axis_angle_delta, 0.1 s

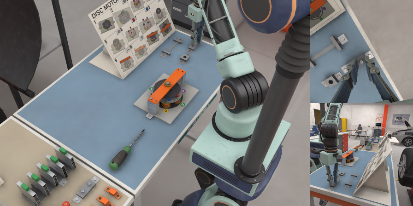R 421 -454 35, 0 0 -100, -28 -96 0, 21. Base. Camera -149 731 1039, 37 -55 -75, -82 -57 1

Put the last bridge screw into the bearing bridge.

position: 0.0 0.0 -0.1; gripper: 0.0
base: 0.0 0.0 0.0
